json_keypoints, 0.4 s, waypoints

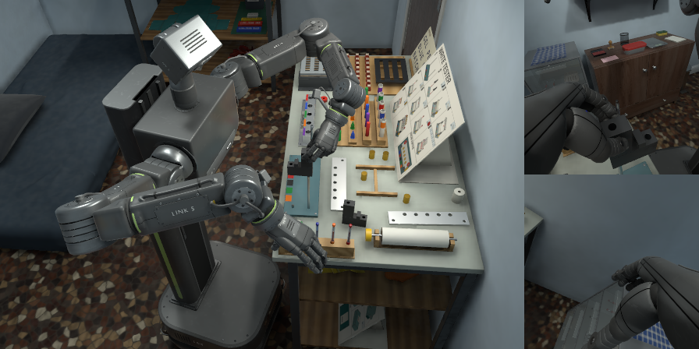R 466 -326 390, 0 0 -100, 100 0 0, 81, tips 13 -10 103, 18 89 104, 3 90 105, -11 90 102, -24 88 86. L 355 85 252, -53 -14 -84, -23 97 -1, 16, tips 14 -24 104, 21 -53 105, 6 -53 105, -8 -36 47, -18 -35 42. Base. Camera 647 -832 1190, -30 62 -72, 93 36 -7
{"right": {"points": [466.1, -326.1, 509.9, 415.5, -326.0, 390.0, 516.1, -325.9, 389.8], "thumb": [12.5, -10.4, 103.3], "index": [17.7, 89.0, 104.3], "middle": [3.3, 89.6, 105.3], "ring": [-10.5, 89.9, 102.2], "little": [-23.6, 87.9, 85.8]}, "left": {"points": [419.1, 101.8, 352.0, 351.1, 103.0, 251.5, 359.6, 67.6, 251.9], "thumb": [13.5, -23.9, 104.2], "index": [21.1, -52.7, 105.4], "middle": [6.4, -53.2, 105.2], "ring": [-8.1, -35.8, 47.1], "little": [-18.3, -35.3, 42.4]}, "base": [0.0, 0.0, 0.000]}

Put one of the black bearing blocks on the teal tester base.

{"right": {"points": [465.5, -326.0, 510.1, 415.0, -325.9, 390.2, 515.6, -325.9, 390.1]}, "left": {"points": [419.1, 101.8, 342.1, 352.9, 95.7, 241.6, 357.8, 74.9, 241.8], "thumb": [16.4, -48.8, 94.2], "index": [18.3, -38.9, 100.3], "middle": [5.3, -42.7, 100.8], "ring": [-8.2, -35.1, 47.9], "little": [-17.8, -34.4, 43.1]}, "base": [-0.2, 0.2, 0.000]}
